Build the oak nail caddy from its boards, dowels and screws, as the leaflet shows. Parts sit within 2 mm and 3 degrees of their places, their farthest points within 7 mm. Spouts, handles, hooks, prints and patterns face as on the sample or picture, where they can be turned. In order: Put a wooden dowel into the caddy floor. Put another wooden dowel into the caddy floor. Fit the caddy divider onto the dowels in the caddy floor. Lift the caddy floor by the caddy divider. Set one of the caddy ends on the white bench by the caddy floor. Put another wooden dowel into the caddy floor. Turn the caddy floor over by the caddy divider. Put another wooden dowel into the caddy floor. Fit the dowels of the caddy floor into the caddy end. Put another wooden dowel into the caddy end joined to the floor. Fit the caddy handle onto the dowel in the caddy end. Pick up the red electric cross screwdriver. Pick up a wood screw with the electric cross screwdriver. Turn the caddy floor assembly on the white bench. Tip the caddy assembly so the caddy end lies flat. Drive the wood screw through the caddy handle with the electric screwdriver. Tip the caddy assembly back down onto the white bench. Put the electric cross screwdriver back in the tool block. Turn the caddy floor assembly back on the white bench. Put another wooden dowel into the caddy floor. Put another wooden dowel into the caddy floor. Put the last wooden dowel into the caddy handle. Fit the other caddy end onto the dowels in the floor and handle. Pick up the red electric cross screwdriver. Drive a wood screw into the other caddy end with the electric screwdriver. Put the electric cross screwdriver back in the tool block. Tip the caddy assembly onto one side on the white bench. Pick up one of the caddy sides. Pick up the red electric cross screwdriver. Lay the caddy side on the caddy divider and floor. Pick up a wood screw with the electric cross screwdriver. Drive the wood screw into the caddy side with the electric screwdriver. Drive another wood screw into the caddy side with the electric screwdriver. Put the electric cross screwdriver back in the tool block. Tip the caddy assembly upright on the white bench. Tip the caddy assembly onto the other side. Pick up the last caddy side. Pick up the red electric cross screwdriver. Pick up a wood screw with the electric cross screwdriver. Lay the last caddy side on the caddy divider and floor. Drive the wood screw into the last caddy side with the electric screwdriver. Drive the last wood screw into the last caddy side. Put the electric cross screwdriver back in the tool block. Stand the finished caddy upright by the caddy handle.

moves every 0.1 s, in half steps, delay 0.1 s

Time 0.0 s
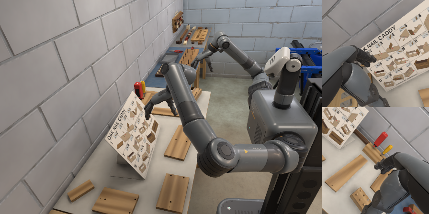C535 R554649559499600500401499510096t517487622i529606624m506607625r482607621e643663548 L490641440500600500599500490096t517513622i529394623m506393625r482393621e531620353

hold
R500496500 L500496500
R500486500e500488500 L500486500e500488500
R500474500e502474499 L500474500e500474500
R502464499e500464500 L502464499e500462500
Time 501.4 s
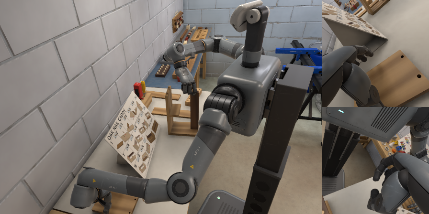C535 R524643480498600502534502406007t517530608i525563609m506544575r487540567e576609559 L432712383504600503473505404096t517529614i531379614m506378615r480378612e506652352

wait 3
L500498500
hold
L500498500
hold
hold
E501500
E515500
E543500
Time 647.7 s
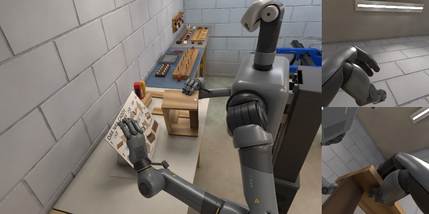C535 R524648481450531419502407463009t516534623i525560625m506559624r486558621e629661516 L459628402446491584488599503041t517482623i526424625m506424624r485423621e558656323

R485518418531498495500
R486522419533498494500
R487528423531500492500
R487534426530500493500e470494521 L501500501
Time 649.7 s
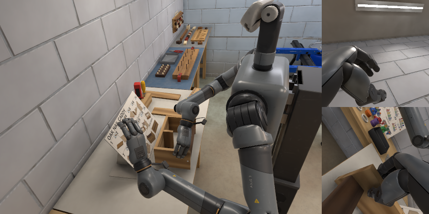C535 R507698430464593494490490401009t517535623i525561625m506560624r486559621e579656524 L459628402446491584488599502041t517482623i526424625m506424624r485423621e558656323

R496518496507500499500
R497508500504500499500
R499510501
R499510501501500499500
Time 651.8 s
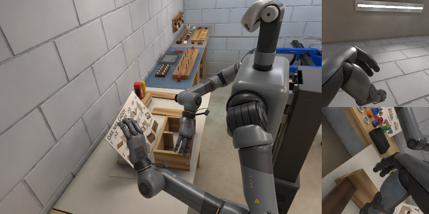C535 R512684439467594498489494401091t517493624i529601625m506601625r483600622e581649532 L459628402446491584488599503041t517482623i526424625m506424624r485423621e558656323

R496460588499504490500
R493470593500504492500
R493480596500504492500
R494490597499504490500
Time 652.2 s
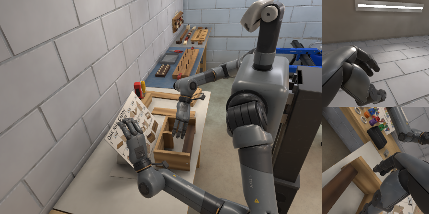C535 R511677457473596498486494401091t517492623i528597626m506601625r483601622e587643538 L459628403446491584488599502041t517482623i526424625m506424624r485423621e558656323

R494498597499504490500
R493500599500504492500
R494500600502504490500
R493500599499504490500
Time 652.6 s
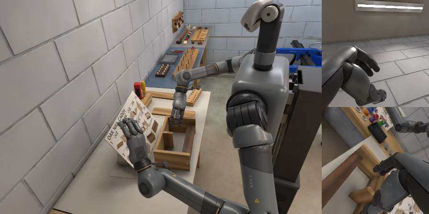C535 R510676481480598498483495402091t517492623i528597626m506601625r483601622e598636543 L459628403446491584488599502041t517482623i526424625m506424624r485423621e558656323

R493500599499504490500
R494500600500504492500
R494500600500504492500
R493500599502504490500
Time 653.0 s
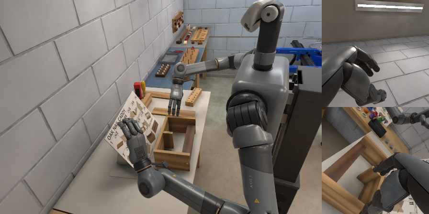C535 R508676500486599497480495402091t517492623i528597626m506601625r483601622e600633544 L459628403446491584488599502041t517482623i526424625m506424624r485423621e558656323

R493500596502504490500
R493510593500504492500
R494524589500504492500
R496542582499504490500
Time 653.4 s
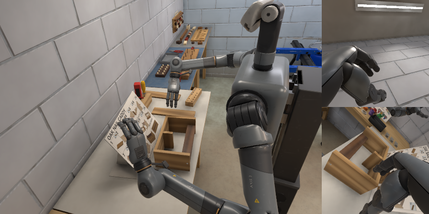C535 R507678524493600497476496403091t517492623i528597626m506601625r483601622e598630545 L459628403446491584488599502041t517482623i526424625m506424624r485423621e558656323

R494556575500504492500
R495568569502504490500
R496572565502504490500
R498574558500504492500
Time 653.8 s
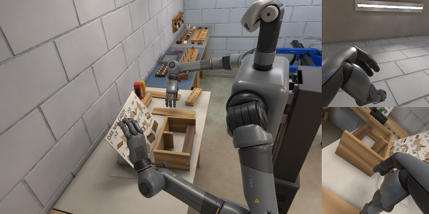C535 R506692540501600496473497404091t517492623i528597626m506601625r483601622e590634543 L459628403446491584488599502041t517482623i526424625m506424624r485423621e558656323

R498572552500504494500
R498566538501502496500
R501558524
R501538510
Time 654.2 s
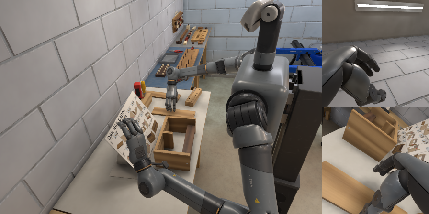C535 R506707548504600495472497404091t517492623i528597626m506601625r483601622e581638539 L459628403446492584488599502041t517482623i526424625m506424624r485423621e558656323

R501524501
hold
hold
R501500501
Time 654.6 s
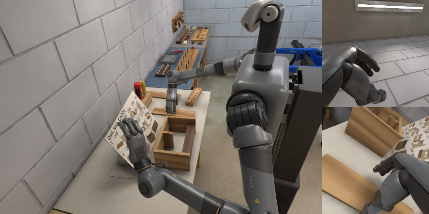C535 R506710549504600496472497404091t517492623i528597626m506601625r483601622e580639538 L459628403446491584488599502041t517482623i526424625m506424624r485423621e558656323

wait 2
R500502500
R500508500
R500518503500500497500
R499526504
